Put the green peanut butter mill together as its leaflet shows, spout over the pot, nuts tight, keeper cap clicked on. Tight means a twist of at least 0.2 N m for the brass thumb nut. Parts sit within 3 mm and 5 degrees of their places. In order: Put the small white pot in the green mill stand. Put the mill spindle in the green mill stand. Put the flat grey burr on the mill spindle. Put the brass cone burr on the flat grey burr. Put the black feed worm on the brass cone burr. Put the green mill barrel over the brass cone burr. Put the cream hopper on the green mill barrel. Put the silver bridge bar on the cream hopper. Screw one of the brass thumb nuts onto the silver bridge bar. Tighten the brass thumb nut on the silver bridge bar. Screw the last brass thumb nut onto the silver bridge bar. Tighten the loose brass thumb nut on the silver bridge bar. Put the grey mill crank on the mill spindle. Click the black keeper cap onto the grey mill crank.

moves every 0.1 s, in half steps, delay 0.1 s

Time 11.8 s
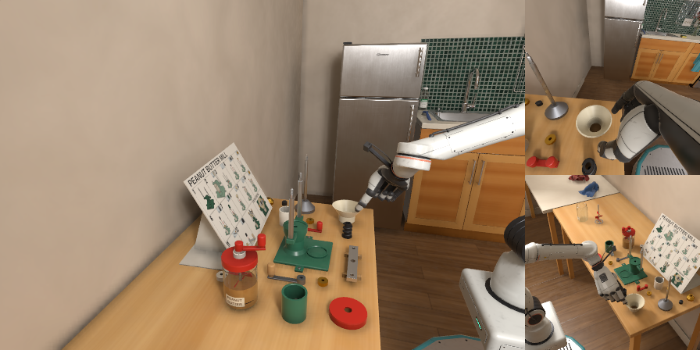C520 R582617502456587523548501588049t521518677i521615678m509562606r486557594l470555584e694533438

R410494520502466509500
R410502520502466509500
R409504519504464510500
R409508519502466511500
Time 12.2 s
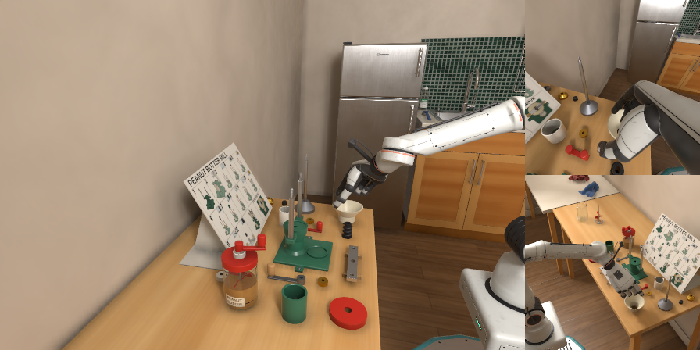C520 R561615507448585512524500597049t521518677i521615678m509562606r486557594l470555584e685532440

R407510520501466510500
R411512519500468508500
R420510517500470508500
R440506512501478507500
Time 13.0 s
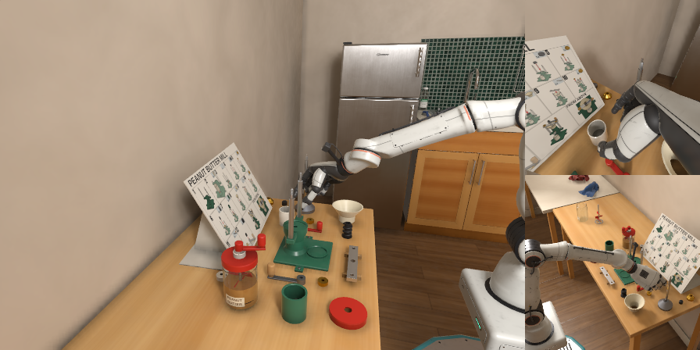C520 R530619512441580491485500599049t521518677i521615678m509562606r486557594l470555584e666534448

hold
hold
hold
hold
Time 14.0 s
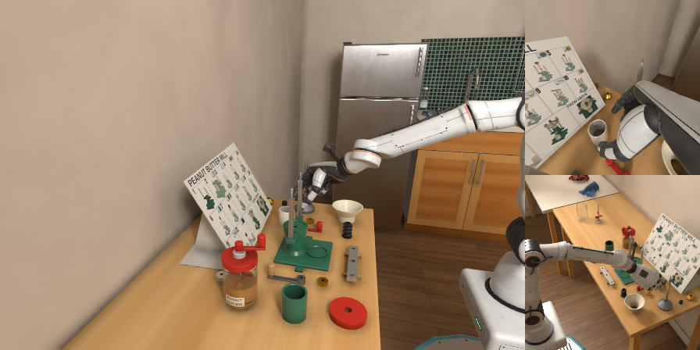C520 R530619512441580491486500599049t521518677i521615678m509562606r486557594l470555584e667534447

R468544494
R468542494
R472536496
R478526496
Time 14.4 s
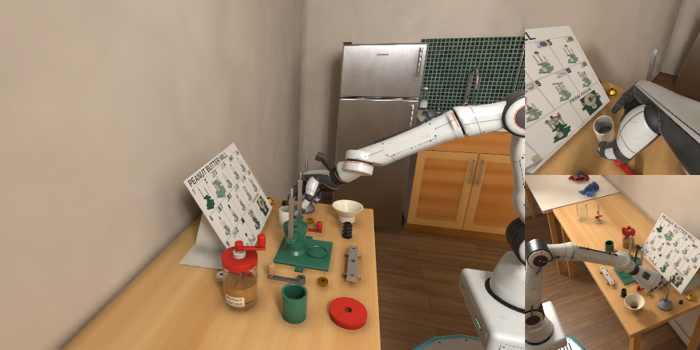C520 R524627511441580491485501599049t521518677i521615678m509562606r486557594l470555584e659536450

R489514497
hold
R503496500
hold
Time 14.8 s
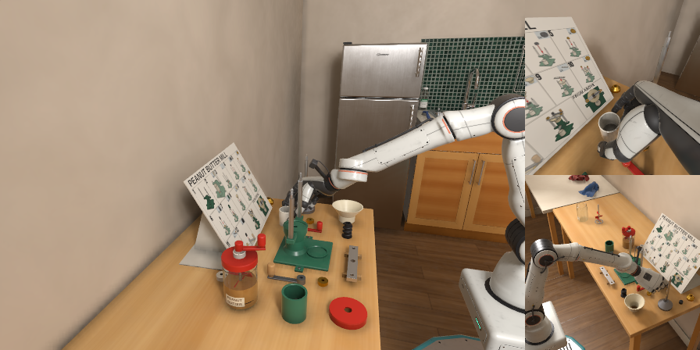C520 R520632510441580491485500599049t521518677i521615678m509562606r486557594l470555584e655538451

hold
hold
hold
R501496501
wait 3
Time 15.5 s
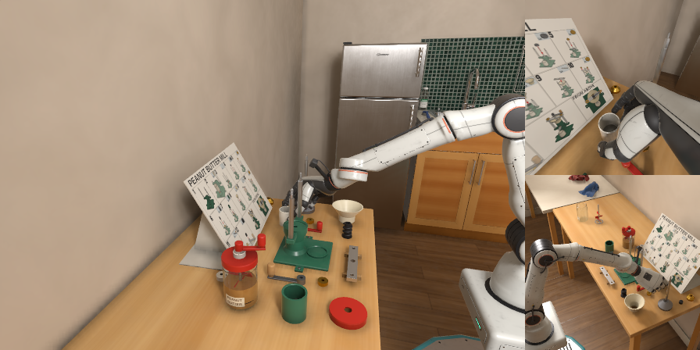C520 R520631511440580491485500599049t521518677i521615678m509562606r486557594l470555584e655538451

Rt500506500i500495500
hold
Ri500495500
R503498500t500504500i500495500
Rt500504500i500495500
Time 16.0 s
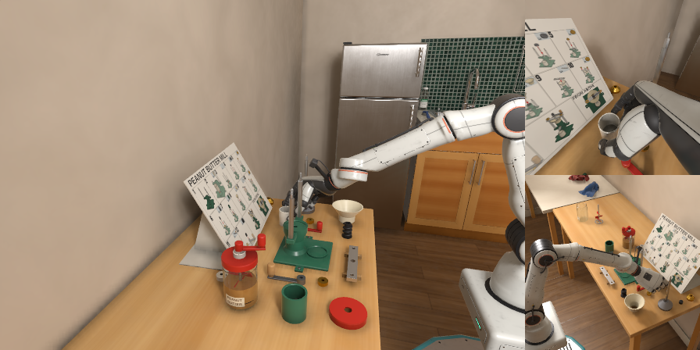C520 R520631511440580491486500599041t521523677i521610678m509562606r486557594l470555584e655538451

Rt500504500i500494500
Rt500504500i500494500
Rt500505500i500494500
Rt500505500i500494500
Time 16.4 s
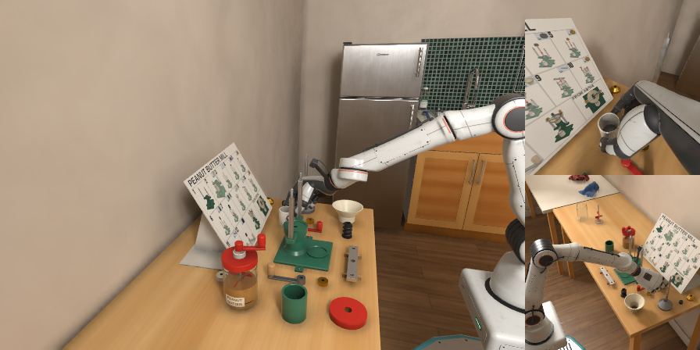C520 R520631511440580491486500599033t521528677i522604678m509562606r486557594l470555584e655538451

Rt500505500i500499500
Rt500505499i500494498m500500499r500500499
Rt501514497i501484496m500500496r500500496l501501497
Rt502522495i503475494m500499495l501501496
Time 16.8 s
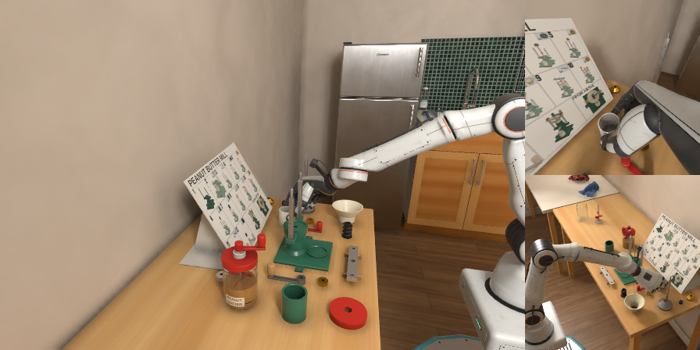C520 R520631511440580491486500599029t521531677i522601678m509562605r486557594l470555584e655538451

Rt502525494i503475494m500500495r500500496
Rt502525494i503475494m500500495r500500496l501501496
Rm500500496r500500496
Rm500500496r500501496l501501497
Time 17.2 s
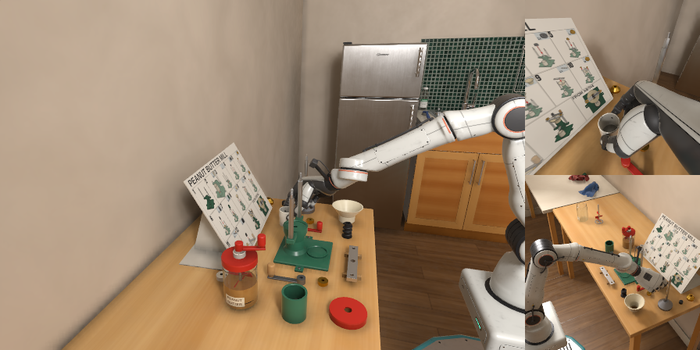C520 R520631511440580491486500599027t521532676i521599678m509562598r486557588l470557579e655538451

Rm500500496r500501496l500501497
Rm500500496r500501496l500501497
R501486499m500500496r499501496l500501497
R501464499
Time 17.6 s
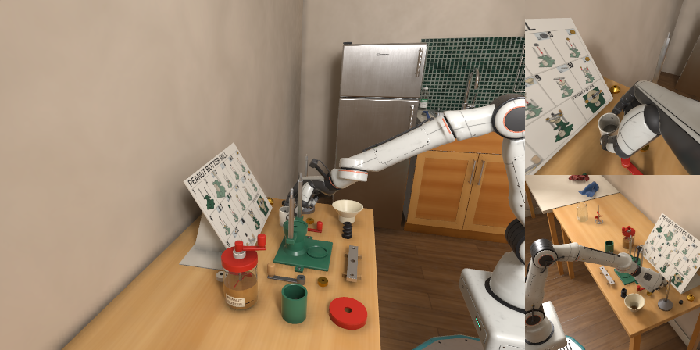C520 R520631511440580491486500599027t521532676i521599678m509562593r486558583l470558575e655538451

R510440493500502500500m500501497r499502498l500501498
R525422483500504500500
R542418466501504499500m500502498r500502498l500501499
R559426451
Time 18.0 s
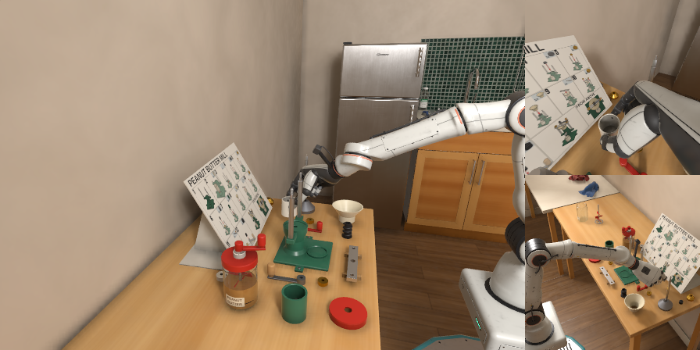C520 R524617508440579492488500599028t521532676i521599678m509563590r486559581l469559573e661535448

R569444436500500497500
R574460427499498496500
R564478416
R548492407
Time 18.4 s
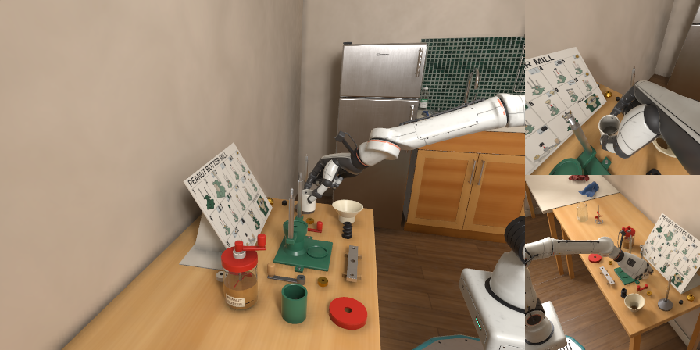C520 R538606494441580494488499599028t521532676i521599678m509564589r486560580l469560572e679532441

R528506406499502499500
R513514414499506499500
R500522426499506499500
R494524435499506499500
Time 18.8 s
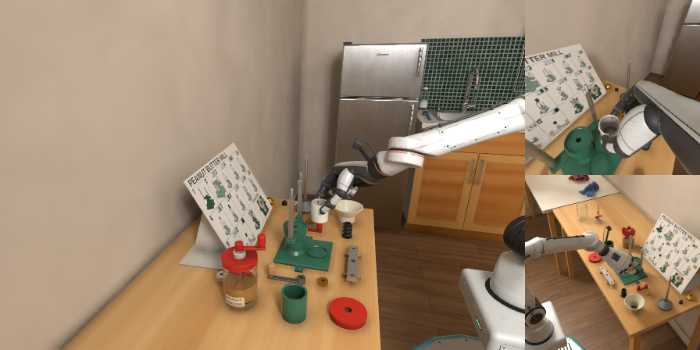C520 R543607474440580496492499600028t521532676i521599678m509564589r486560580l469560572e688532440

R491538440499510499500
R488556443499516501500
R489564456499514501500
R494556476
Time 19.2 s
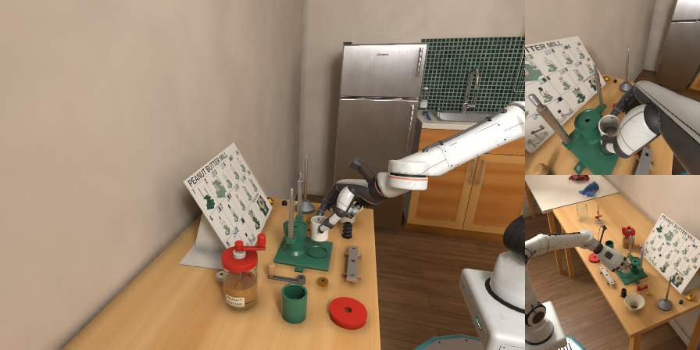C520 R541617462440580502502499600028t521532676i521599678m509564589r486560580l469560572e681532440

R500536494497502500500
R503514500
hold
hold
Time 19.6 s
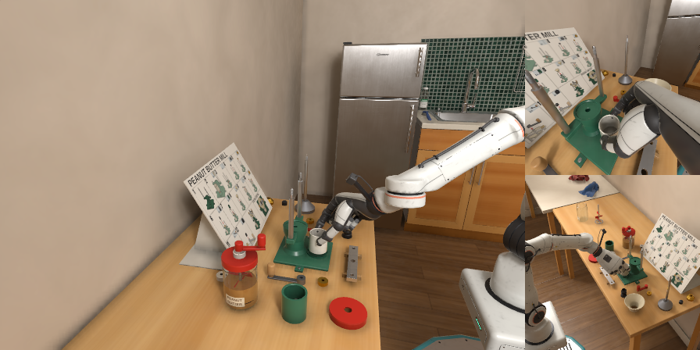C520 R540624460440580502504500600028t521532676i521599678m509564589r486560580l469560572e675533439

hold
hold
R501502501t501525494r500501499
R500506503
R500508506
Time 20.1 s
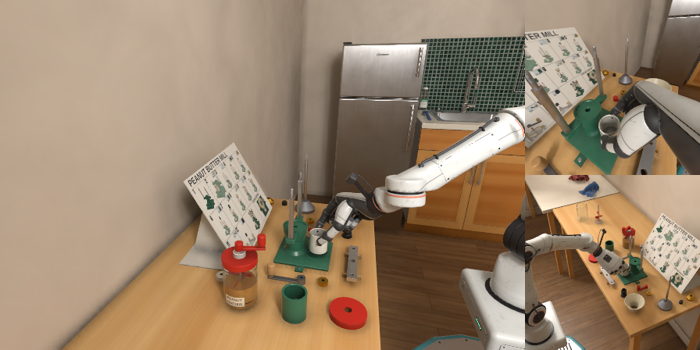C520 R540624460440580502504500600028t521532676i521599678m509564589r486560580l469560572e675532439

R500508506
R500508503
R501508501
R501508501
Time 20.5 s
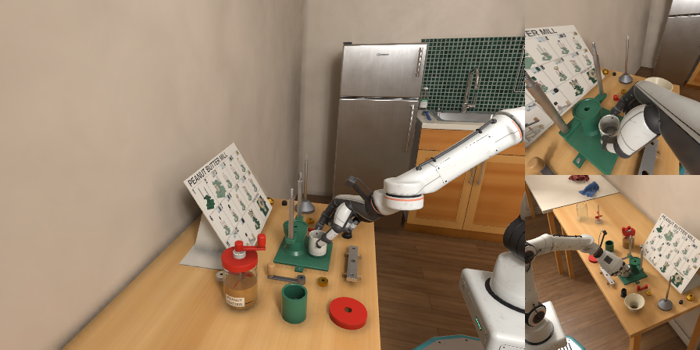C520 R540626461440580502504500600028t520532676i521599678m509564589r486561579l469560572e673533439

R501508501
R501498501
hold
hold
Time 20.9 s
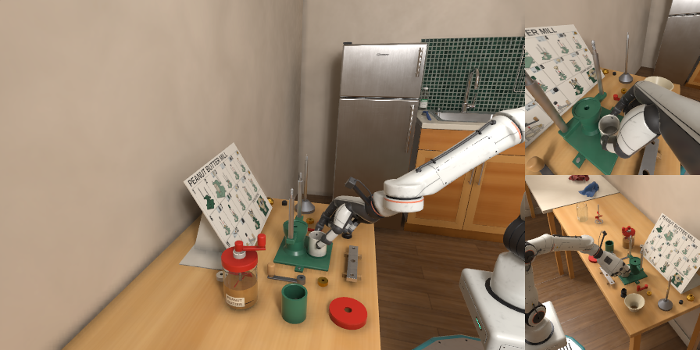C520 R540627461440580502504500600028t521532676i521599678m509564589r486561579l469560572e673533439

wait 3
Rt501514497i502486497
Rt500501500i500499500
Rt500499500i500501500
Rt500499500i500502500
Rt500499500i500502500
Rt500498500i500502500
Rt500494500i500506500m500499505r500498503l500499502
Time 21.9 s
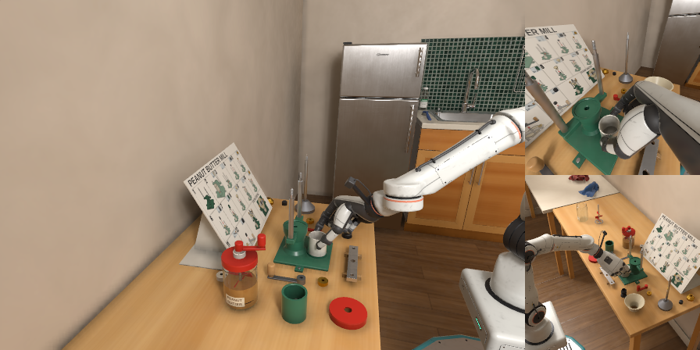C520 R540627461440580502504500600033t520529677i521602678m509564589r486561579l469560572e673533439

Rt501495500m500499508r500497509l501497507
Rt501497500m500499508r500499507l500498505
Rt501500500m500500509r500499504l501498507
R506492500m500499508r500500503l501499506
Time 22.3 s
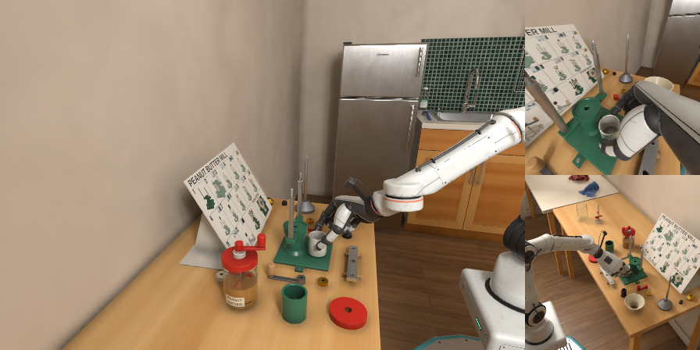C520 R540627461440580502504500600039t521524677i521608678m509563597r486558587l469557578e673533439

R517476501m500499506l501498504
R530460500r500500503l500500502
R543448499m500500501r500500503l500500502
R544448500
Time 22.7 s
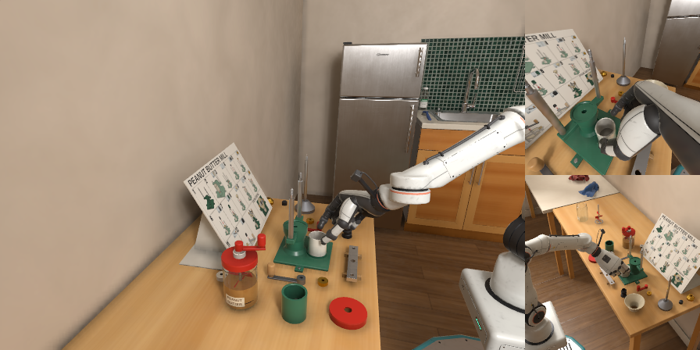C520 R544621461440580502504500600039t521525677i521608678m509562605r486558590l469555583e678532439

R538456500m500500501r500500503l501500501
R524474500r500499502
R510488502
R501498501
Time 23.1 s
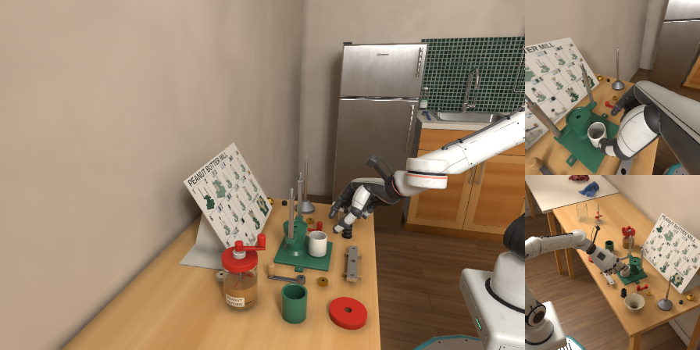C520 R551613460440580502504500600039t521525677i521608678m509562605r486557594l470556585e689532441

hold
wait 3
R500500503
hold
hold
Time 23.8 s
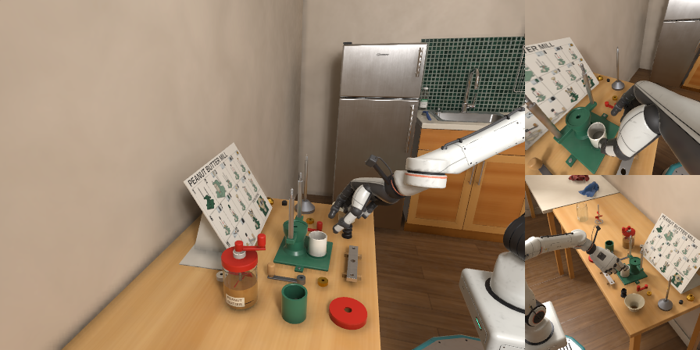C520 R551613460440580502504500600039t521525677i521608678m509562605r486557594l470556585e689532441

hold
R502500520501500501500t500506500i500495500
R502502544501502501500t500511500i500489500
R503506571500504503500t500512500i500488500
R503506589500506503500t500503499i501496499
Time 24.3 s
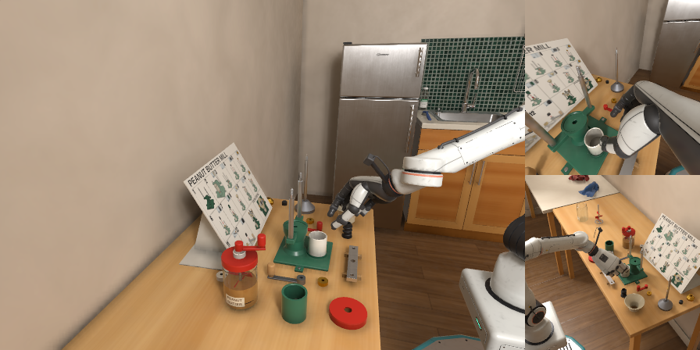C520 R551613467439580503505500600027t522532677i521601678m509562605r486557594l470556585e690532441

R506506598501506504500t501515497i502485497m500500497r500500497l500500497
R506506601501506507500t500502500i500496500m499500500r499500500l500499500
R504508602501508507500i499499501l500500501
R504508602503508506500t500501500i500499500m500500501r500500501l500500501
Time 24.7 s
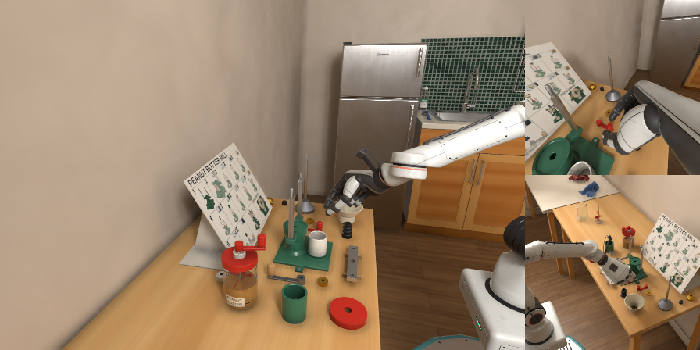C520 R552615488437577504508501600013t522541676i522591677m509561604r486557593l470555584e690532440

R504508602504506507500t501517496i502483495m500500497r500501497l501501497
R506508604504506507500t500501500i500498500m500501500r501500500l501500500
R506508604503506506500t499494502i498507502m500500502r500500501
R503508601503506506500
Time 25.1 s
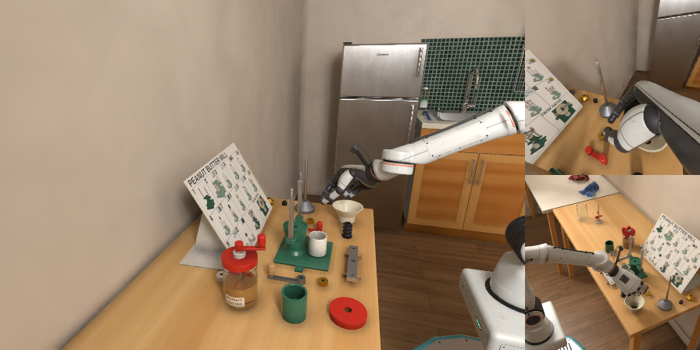C520 R552617511434575507511500599005t522547675i523585676m509562604r486557592l470556584e685532440

R505510596503510506500i499505501m500500501
R505512588503512506500
R503508568503512506500
R504506545503512506500
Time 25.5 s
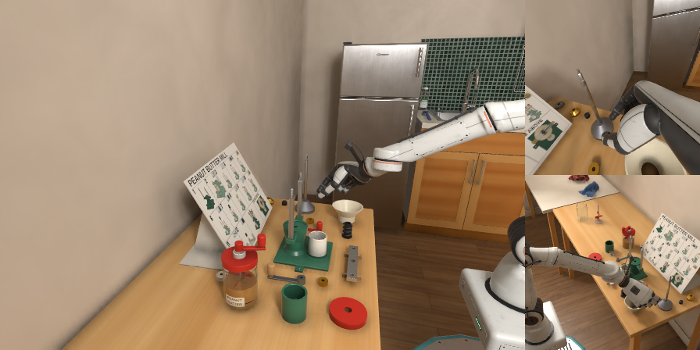C520 R553620531432572511516501599016t521539677i522593678m509562606r486557593l470555585e677532444

R502502523i500501500m499500500
hold
hold
hold
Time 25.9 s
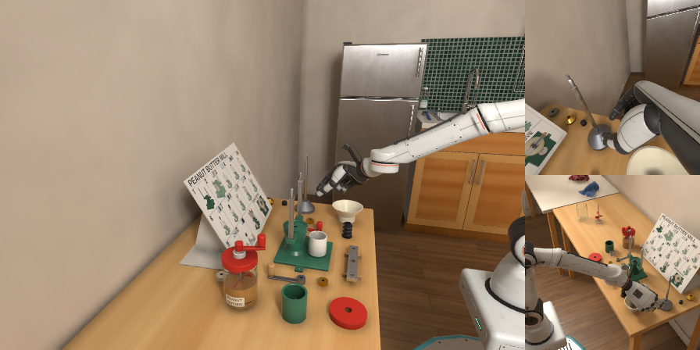C520 R553621536431571514520500598017t521539677i522593678m508562606r486557593l470555585e674533446

Ri500501500
hold
hold
R487502504m499500499
R470506509i501500500
